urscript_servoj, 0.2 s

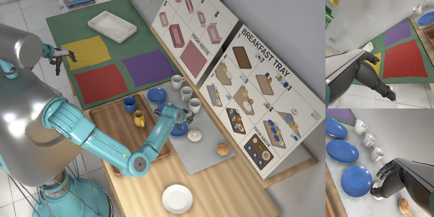R joints 18 43 -10 89 34 -59 14, 516 -430 85, 1 -3 -100, 100 -9 1, 39, tips 15 19 125, 21 74 125, 4 74 126. L joints 16 21 -13 136 13 -105 24, 413 219 201, 0 0 -100, -100 0 0, 96, tips 15 12 123, 21 -106 124, 4 -106 125. Torso joints 362. Base. Camera -337 -915 1392, 52 37 -77, 57 -82 -1
servoj([0.3171, 0.7540, -0.1734, 1.5611, 0.5997, -1.0384, 0.2393]) # right
rq_move(150) # right
set_thumb([0.015, 0.019, 0.125]) # right
set_index([0.021, 0.074, 0.125]) # right
set_middle([0.004, 0.074, 0.126]) # right
servoj([0.2755, 0.3607, -0.2201, 2.3738, 0.2220, -1.8305, 0.4222]) # left
rq_move(0) # left
set_thumb([0.015, 0.012, 0.123]) # left
set_index([0.021, -0.106, 0.124]) # left
set_middle([0.004, -0.106, 0.125]) # left
set_torso([0.362])
set_base([0.000, 0.000, 0.0000])

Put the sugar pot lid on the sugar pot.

servoj([0.3805, 0.7619, -0.1778, 1.3797, 0.7108, -0.9551, 0.1028]) # right
rq_move(151) # right
set_thumb([0.015, 0.020, 0.124]) # right
set_index([0.021, 0.073, 0.125]) # right
set_middle([0.004, 0.074, 0.125]) # right
set_base([0.000, 0.000, -0.0001])
